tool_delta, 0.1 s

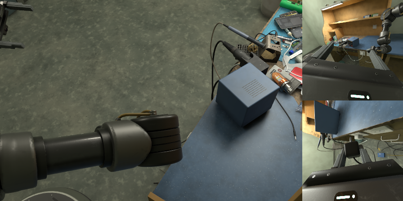R -49 861 464, 76 51 40, -14 73 -67, 39. L -422 540 681, 99 7 -14, -16 38 -91, 110. Camera 1654, -7 81 58, 100 9 0

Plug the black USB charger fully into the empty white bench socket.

R488509506511506511490 L500500500
